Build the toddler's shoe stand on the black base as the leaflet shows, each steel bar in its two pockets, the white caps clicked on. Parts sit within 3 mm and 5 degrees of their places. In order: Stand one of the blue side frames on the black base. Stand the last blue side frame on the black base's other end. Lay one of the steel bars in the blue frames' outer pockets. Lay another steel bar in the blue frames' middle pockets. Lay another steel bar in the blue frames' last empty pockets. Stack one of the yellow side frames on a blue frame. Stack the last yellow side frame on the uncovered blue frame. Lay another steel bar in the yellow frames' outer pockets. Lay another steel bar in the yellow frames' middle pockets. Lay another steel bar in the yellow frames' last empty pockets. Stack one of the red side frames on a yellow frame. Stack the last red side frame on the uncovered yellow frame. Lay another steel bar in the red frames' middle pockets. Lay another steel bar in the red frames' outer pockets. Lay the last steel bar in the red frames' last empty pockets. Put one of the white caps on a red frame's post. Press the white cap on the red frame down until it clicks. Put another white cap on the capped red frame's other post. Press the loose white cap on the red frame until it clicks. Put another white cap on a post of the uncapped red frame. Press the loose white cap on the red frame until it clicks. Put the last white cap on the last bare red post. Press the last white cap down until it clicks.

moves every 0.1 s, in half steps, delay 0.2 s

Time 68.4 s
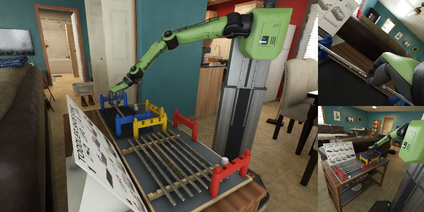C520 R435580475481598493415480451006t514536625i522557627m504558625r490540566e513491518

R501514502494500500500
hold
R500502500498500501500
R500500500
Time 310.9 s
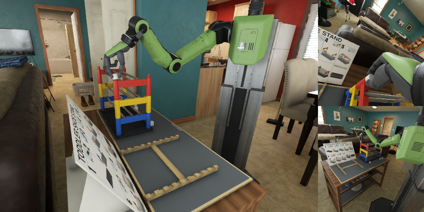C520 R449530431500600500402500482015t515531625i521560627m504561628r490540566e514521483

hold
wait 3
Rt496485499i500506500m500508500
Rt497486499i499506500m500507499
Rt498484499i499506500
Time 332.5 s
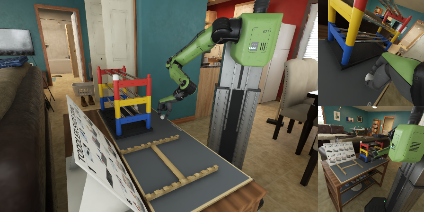C520 R505594470486599493415492552007t515530624i516562625m507544563r490542556e523528530

hold
hold
hold
R499510498499502498500
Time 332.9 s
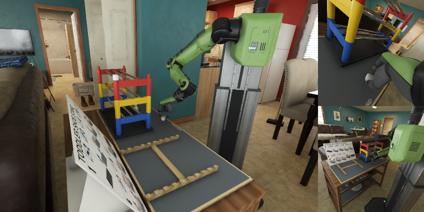C520 R505595470487599493415493552007t515530624i516562625m507544563r490542556e523528530

R499520498500502496500
R500524500500502496500
R500522500499500496500
R500518500497500497500
R500514500
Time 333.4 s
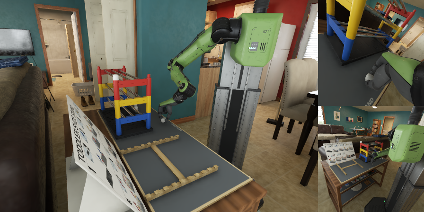C520 R505599470489599493415495553007t515530624i516562625m507544563r490542556e526530530

R500508500t503518494i502484494m500501500r500501500
R500504500
R500502500500500500500t503516495i502486496
Rt501510497i501491497m500501499
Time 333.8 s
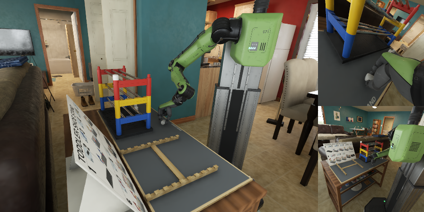C520 R505602470491599492415497553008t515530624i515562625m507544563r490543556e526531530

Rt501508498i501492498
Rm500500501
Rt501506499i501494499m500500501
Rt500502499i500498499
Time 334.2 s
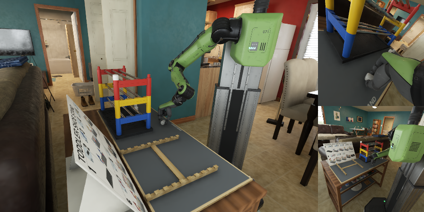C520 R505602470491599492415497553009t516530624i515563626m507546562r490543556e526531530

Rt500499500i500501500m500500499
Rt500498500i500502500
Rt500497500i500503500
Rt500496500i500504500
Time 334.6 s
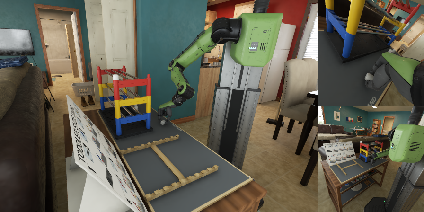C520 R505602470491599492415497553011t516528624i515565626m507545562r490543556e526531530

Rt500493500i500508500m500499505r500498504
Ri500506500m500498507r500497506
Rt499496500m500498508r500497507
Rm499500506r500499506
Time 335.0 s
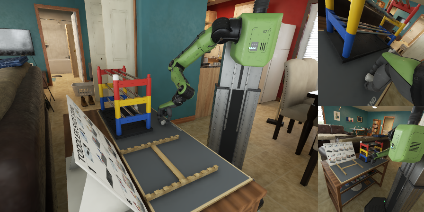C520 R505602470491599492415497553019t516523624i515571626m507544565r490542558e526531530

Rm499501505
hold
Rm500500502
Rr500500501
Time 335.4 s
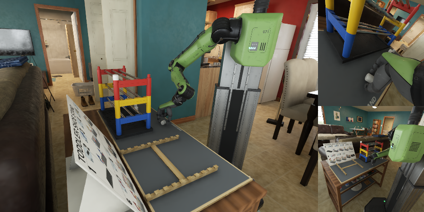C520 R505602470491599492415497553022t515521624i515573626m506543574r490540565e526531530

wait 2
R502484499501500504500t500501500i500499500
R502470499504500505500
R501480497511502502500
R498502494518504497500
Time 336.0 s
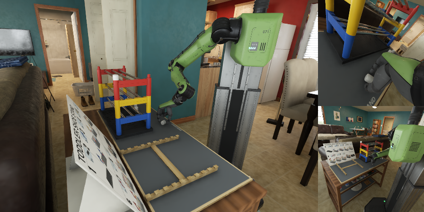C520 R505599470489599493415495553022t515521624i515573626m506543574r490540566e525530530

R498518494517504494500
R499522496512504493500
R500514500
hold
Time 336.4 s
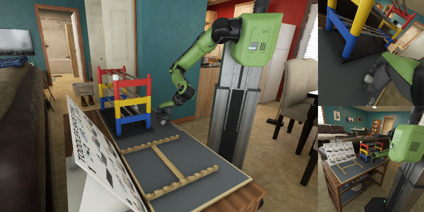C520 R505601470492600503416491554021t515521624i515572626m506543574r490540566e528535526

R500500500500500500500
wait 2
R500490500e500490500
R500474500e500474500
R500462500e500462500
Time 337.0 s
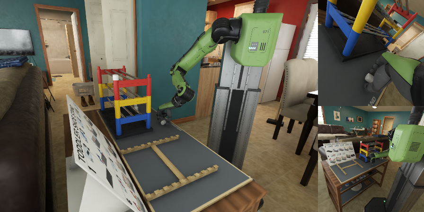C520 R505602470493600505416491554021t515521624i515572626m506543574r490540566e529537525

R500462500e500462500
R500474500e500474500
hold
hold
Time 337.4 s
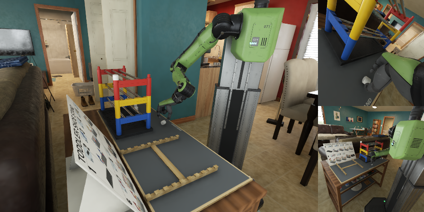C520 R505595469493600505416491554021t515521624i515572626m506543574r490540566e529530525

hold
hold
R502512499499500498500
R501524502497500497500
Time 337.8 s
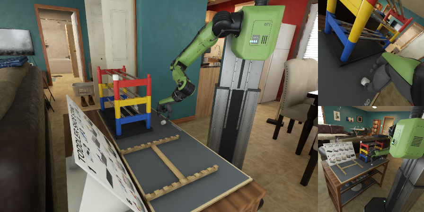C520 R505594470493600505416491554021t515521624i515572626m506543574r490540566e529530525

R501530502496500495500
R501526502
R500520500499500496500
R499516498
